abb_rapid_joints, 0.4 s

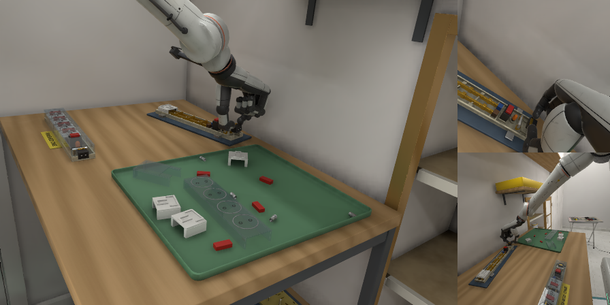R joints 5 26 101 50 22 -73, 754 31 39, 12 7 -99, 96 27 13, 6, tips 25 47 155, 25 85 157, 9 64 88, -14 61 80, -31 59 72. Torso joints 404. Camera 207 -762 365, 51 77 -38, 85 -53 8
MoveAbsJ [4.5,26.2,100.6,50.1,21.7,-73.2], vmax, fine, tool0;
g_MoveTo 6.1;
Set_thumb [24.7,47.1,155.1];
Set_index [25.2,85.0,156.7];
Set_middle [9.2,63.9,88.5];
Set_ring [-14.0,60.9,79.5];
Set_little [-31.0,59.4,72.4];
Set_torso [403.9];

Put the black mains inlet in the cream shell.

MoveAbsJ [4.6,26.6,101.0,52.3,21.3,-75.3], vmax, fine, tool0;
g_MoveTo 0.0;
Set_thumb [26.4,61.7,148.4];
Set_index [27.7,71.1,149.7];
Set_middle [9.2,64.0,88.4];
Set_ring [-14.2,61.2,79.0];
Set_little [-30.4,59.4,72.4];
